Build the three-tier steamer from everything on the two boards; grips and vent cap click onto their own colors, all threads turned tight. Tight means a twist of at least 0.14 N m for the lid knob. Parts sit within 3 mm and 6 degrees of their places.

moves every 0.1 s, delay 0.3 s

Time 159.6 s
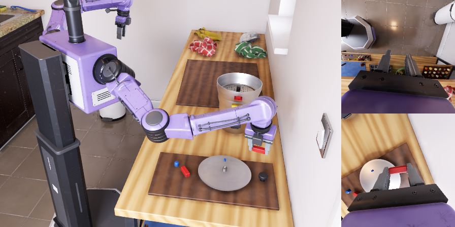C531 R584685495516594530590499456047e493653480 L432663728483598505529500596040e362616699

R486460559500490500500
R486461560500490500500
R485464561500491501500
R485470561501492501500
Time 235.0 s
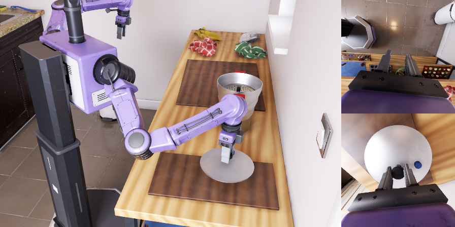C531 R556694492500600500543500590032e479670480 L433663727483598505529500596040e362616699

R523458518500456499500
R524462519500456499500
R524465520500457499500
R525469521500457500500
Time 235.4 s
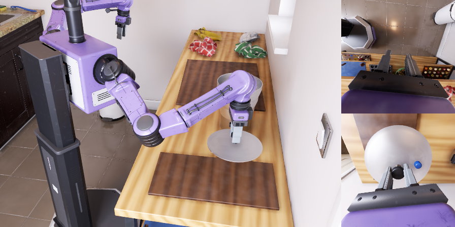C531 R563675497499600500494500600032e488653477 L433663727483598505529500596040e362616699

R524471522500457500500
R524473524500456500500
R523475525500456499500
R522477527500457499500
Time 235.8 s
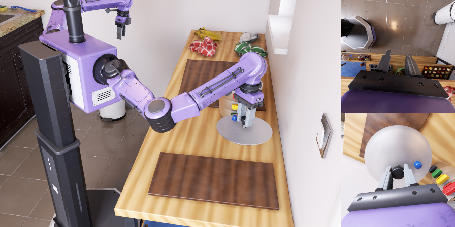C531 R572662504500600500440500580032e500639482 L432663727483598505529500596040e362616699

R520478529500457499500
R519479532500457500500
R517481534500456500500
R514482537500456500500
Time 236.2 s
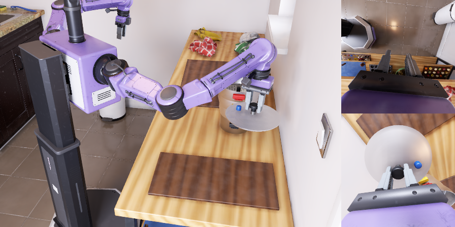C531 R580655512500600500411500545032e507634488 L432663727483598505529500596040e362616699

R510484539500456499500
R506486541500456499500
R502489543500457499500
R496491546500457500500
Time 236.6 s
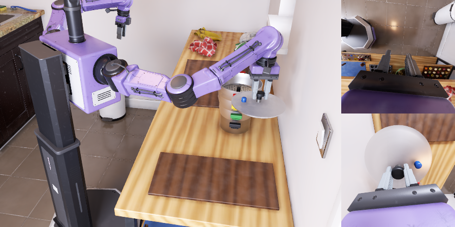C531 R586649523499600500400499494032e514629498 L433663727483598505529500596040e362616699

R490494548501457500500
R482498550501457500500
R476501551501457500500
R469504549500460500500
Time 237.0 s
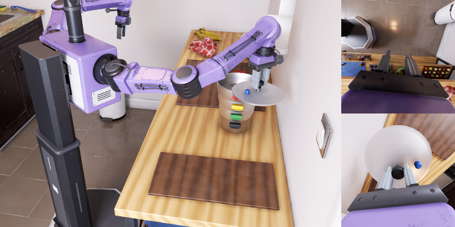C531 R587645538500600500416500445032e518625505 L433663727483598505529500596040e362616699

R465506546500464501500
R468507536500473501500
R474505525500482501500
R484503513500491500500
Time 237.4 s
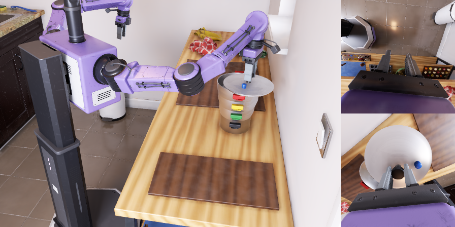C531 R581645555500600500454500411032e520624508 L433663727483598505529500596040e362616699

hold
hold
hold
hold
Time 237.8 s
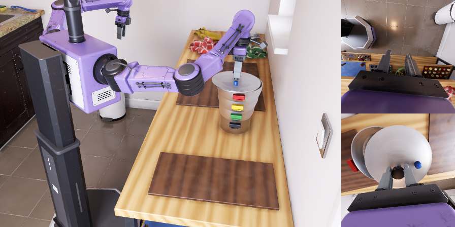C531 R571647566499600499479499402032e520625508 L432663728483598505529500596040e362616699

R504499506
R508499514
R514500523
R518501529501500500500
R517503528
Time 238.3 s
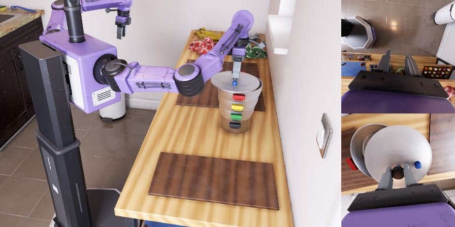C531 R571648566499600500479499402032e520625508 L432663727483598505529500596040e362616699

R513504522
R508504513
R504504506
R501507502
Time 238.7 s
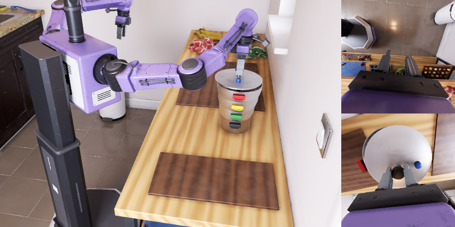C531 R577648575499600500479500402032e523623517 L433663728483598505529500596040e362616699

R499511501
R499511500
R499509500e500509497
hold
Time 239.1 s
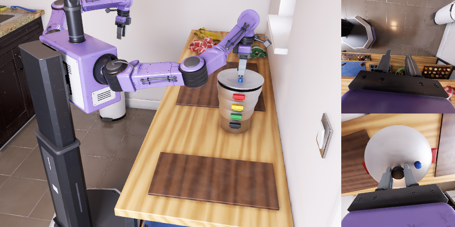C531 R579651578499600500479500402032e524624521 L432663727483598505529500596040e362616699

hold
hold
hold
R500500500500500500516
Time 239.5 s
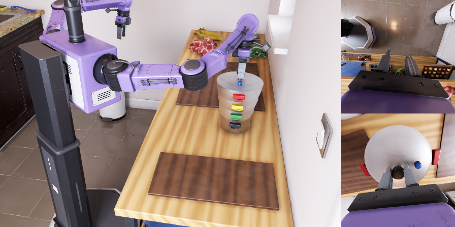C531 R579654578499600500479500402032e525626520 L433663728483598505529500596040e362616699

hold
hold
hold
hold
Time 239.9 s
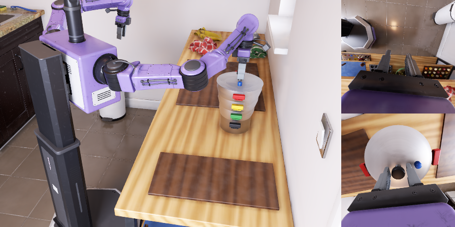C531 R579654578499600500479500402048e525626520 L432663728483598505529500596040e362616699

R500494500
R500486500
R499477500
R498472502
R493474507
R487478514500500500512
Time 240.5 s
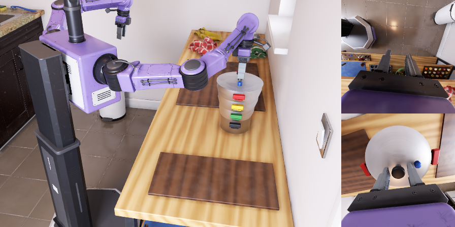C531 R579653578499600500479500402048e525625521 L432663727483598505529500596040e362616699

R476484526
R467489537
R460494544
R457499547
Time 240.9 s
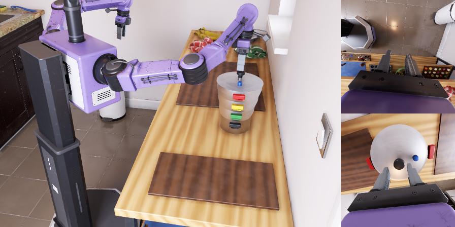C531 R577644580499600500479500402054e524621523 L432663727483598505529500596040e362616699

R456503547
R457505546
R459506544
R463507540
